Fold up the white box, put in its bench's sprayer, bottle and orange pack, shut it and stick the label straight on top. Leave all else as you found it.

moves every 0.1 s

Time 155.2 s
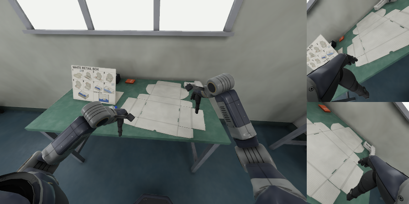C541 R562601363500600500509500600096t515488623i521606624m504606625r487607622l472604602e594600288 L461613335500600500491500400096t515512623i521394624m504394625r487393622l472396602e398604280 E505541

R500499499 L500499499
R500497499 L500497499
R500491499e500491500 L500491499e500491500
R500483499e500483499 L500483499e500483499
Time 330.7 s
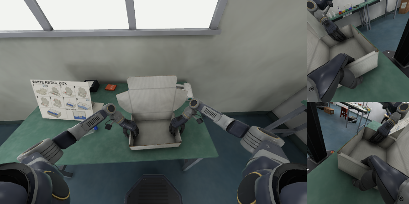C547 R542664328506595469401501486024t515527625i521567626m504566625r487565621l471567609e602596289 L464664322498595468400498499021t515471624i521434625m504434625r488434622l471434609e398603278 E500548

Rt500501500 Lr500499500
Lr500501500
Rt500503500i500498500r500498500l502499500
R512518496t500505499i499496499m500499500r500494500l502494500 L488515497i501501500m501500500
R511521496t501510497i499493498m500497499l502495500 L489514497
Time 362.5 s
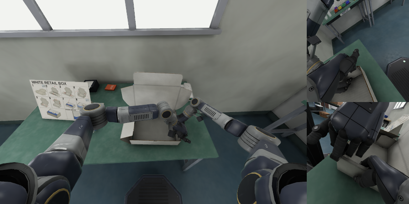C548 R541663330500594465400497492004t515539624i521557625m505557622r488558620l472558609e600597289 L535647311486598484401486499000t554400577i523450563m505443590r488453562l471454558e439589312 E500548

L498497500503501502500i501500498m500502497r500500498
L498497500503500502500m500502497r500500498l500500499
L498497500503500501500i500500498m500502497
Rt501526488m500491495 L499498500502501501500i500500498m500502497r500500498l500500499
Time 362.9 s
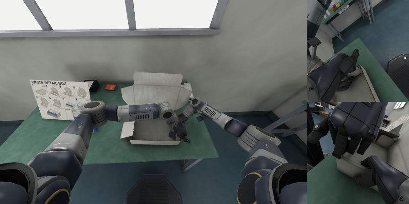C548 R541663330500594465400497492004t515539624i521557625m505557622r488558620l472558609e600597289 L534646312483598489401483499000t554400577i523451562m505446586r488453560l471454557e440587313 E500548

Lm500502497
Li500500498m500501497r500500498
Li500499498m500501497l500500499
Li500499498m500501497r500500498
Li500499498m500501497
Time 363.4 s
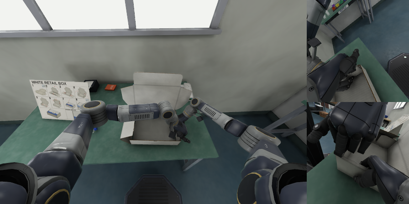C548 R541663330500594465400497492004t515539624i521557625m505557622r488558620l472558609e600597289 L534646312483598489402483500000t554400577i523452560m505448581r488454558l471454556e440586313 E500548

L499500499m500501497r500499498l500500499
L498500498i500499498m500501497r500499498
Li500499498m500501497
Li500499498m500501497r500499498l500500499
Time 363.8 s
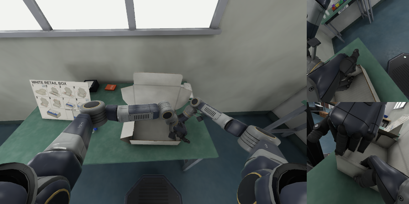C548 R541663330500594465400497492004t515539624i521557625m505557622r488558620l472558609e600597289 L533646312483598489402483500000t554400577i523452559m505449577r488454557l471454555e440586313 E500548

Li500499498m500501497r500499498
Li500499498m500501497
L499501500i500499498m500500497r500499498
Rm500491494 L499506500i500499498m500500497l499500499
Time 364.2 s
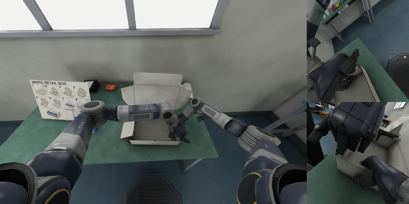C548 R541663330500594465400497492004t515539624i521557625m505557622r488558620l472558609e600597289 L533646312483598489402483500000t554400577i523453558m505450573r488455556l471454554e440587313 E500548

L498510499i501499498m500500497r499499498
L498511499i501499498m500500497
L498511500m500500497r500499498l500500499
L498509499m500500497r500499498e500502499
